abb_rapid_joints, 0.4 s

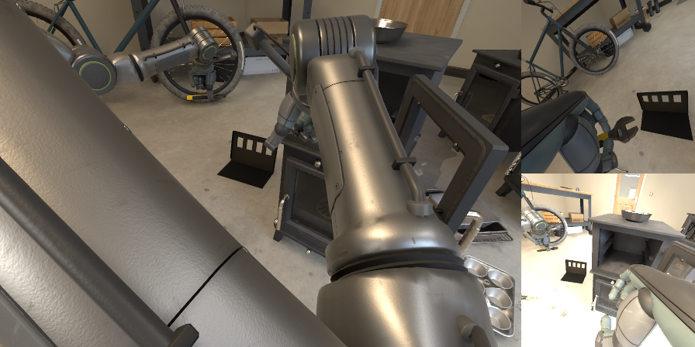R joints -3 58 135 58 -65 48, 460 -346 661, 0 44 -90, 100 0 0, 19, tips 20 30 128, 20 82 130, 7 52 88, -12 47 79, -26 46 71. L joints 46 -4 58 -31 -85 67, 796 185 506, 1 -2 -100, -60 -80 1, 5, tips 18 -37 128, 22 -66 131, 7 -54 75, -12 -51 66, -26 -50 60. Torso joints 462. Camera 55 -580 921, 66 46 -59, 59 -81 3
T_ROB_R: MoveAbsJ [-3.3,58.4,135.4,57.8,-65.4,48.0], vmax, fine, tool0;
T_ROB_R: g_MoveTo 19.2;
T_ROB_R: Set_thumb [19.8,29.7,127.9];
T_ROB_R: Set_index [20.3,81.6,129.7];
T_ROB_R: Set_middle [7.2,51.7,88.2];
T_ROB_R: Set_ring [-11.7,47.5,78.7];
T_ROB_R: Set_little [-25.7,46.5,71.3];
T_ROB_L: MoveAbsJ [45.7,-3.7,57.7,-31.0,-85.5,67.0], vmax, fine, tool0;
T_ROB_L: g_MoveTo 4.7;
T_ROB_L: Set_thumb [18.4,-37.2,128.4];
T_ROB_L: Set_index [22.1,-65.6,131.2];
T_ROB_L: Set_middle [7.5,-53.8,74.6];
T_ROB_L: Set_ring [-12.1,-51.4,66.4];
T_ROB_L: Set_little [-26.2,-49.5,60.4];
Set_torso [461.5];

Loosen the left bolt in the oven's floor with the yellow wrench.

T_ROB_R: MoveAbsJ [-3.5,47.8,129.5,64.6,-59.4,43.0], vmax, fine, tool0;
T_ROB_R: g_MoveTo 18.8;
T_ROB_R: Set_thumb [19.9,29.6,127.6];
T_ROB_R: Set_index [19.9,81.7,129.6];
T_ROB_R: Set_middle [7.2,51.8,87.7];
T_ROB_R: Set_ring [-11.8,47.6,78.0];
T_ROB_R: Set_little [-25.2,47.2,71.0];
T_ROB_L: MoveAbsJ [31.1,-3.6,84.6,-18.4,-82.2,55.7], vmax, fine, tool0;
T_ROB_L: g_MoveTo 0.0;
T_ROB_L: Set_thumb [21.7,-59.8,115.7];
T_ROB_L: Set_index [28.0,-40.4,111.4];
T_ROB_L: Set_middle [7.5,-53.9,74.6];
T_ROB_L: Set_ring [-12.2,-51.7,66.0];
T_ROB_L: Set_little [-25.8,-49.5,60.5];
